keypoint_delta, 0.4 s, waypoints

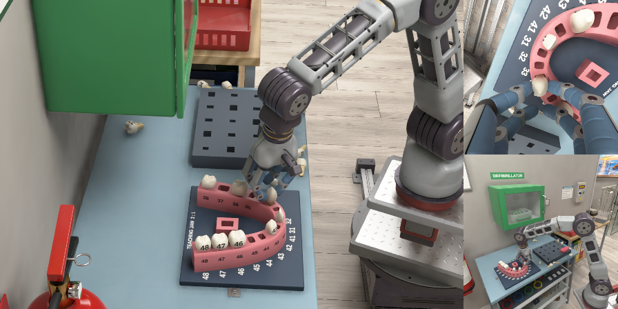R 98 1011 1233, -8 99 13, -87 0 -50, 16, tips 18 -17 147, 18 16 147, -18 10 145, -18 -11 145. Base. Camera 1100, 2 60 80, 100 -3 0

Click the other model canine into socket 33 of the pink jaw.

R501512498485499493513499509t500517493i500475489m500481491r500519491 B501500500
